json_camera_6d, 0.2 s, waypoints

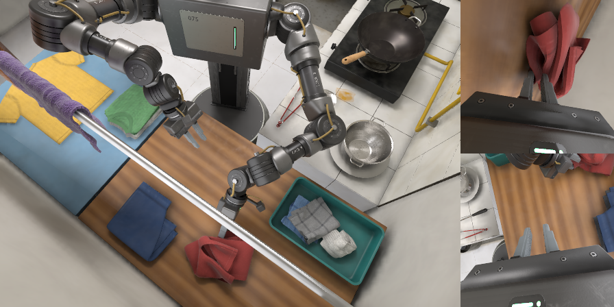R -100 -42 886, 42 63 66, -62 72 -29, 24. L -23 260 913, -30 89 35, -27 28 -92, 15. Base. Camera 1751, -1 -38 -93
{"right": {"position": [-0.100, -0.042, 0.886], "rotation": [0.660, 0.288, -0.694, -0.623, 0.725, -0.293], "gripper": 0.024}, "left": {"position": [-0.023, 0.260, 0.913], "rotation": [0.915, 0.371, -0.161, -0.274, 0.276, -0.921], "gripper": 0.015}, "base": [0.000, 0.000, 0.000]}

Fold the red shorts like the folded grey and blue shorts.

{"right": {"position": [-0.100, -0.042, 0.885], "rotation": [0.660, 0.287, -0.694, -0.623, 0.725, -0.293], "gripper": 0.024}, "left": {"position": [-0.023, 0.262, 0.912], "rotation": [0.918, 0.363, -0.160, -0.261, 0.249, -0.933], "gripper": 0.013}, "base": [0.000, 0.000, 0.000]}
